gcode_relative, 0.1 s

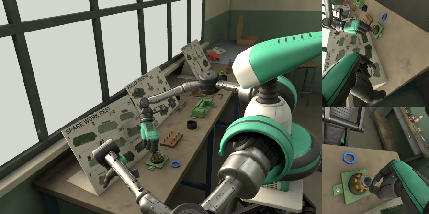R 498 -30 67, 9 5 -99, -72 69 -3, 0, tips 16 39 125, 16 57 126, 6 44 69, -10 41 61, -21 40 55. L 496 283 148, 42 7 -91, -2 100 6, 39, tips 15 -10 125, 15 -83 126, 6 -44 74, -10 -40 66, -22 -39 59. Base. Camera -14 896 782, 40 -81 -42, -90 -43 -3

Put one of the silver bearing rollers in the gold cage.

T1 G91 G1 X0.2 Y-0.1 Z1.5
T1 M100 (thumb) 0.0 -1.9 0.0
T1 M100 (index) -0.2 1.4 -0.6
T2 G91 G1 X0.0 Y0.0 Z0.0 A0.0 B0.0 C0.0 S38.6
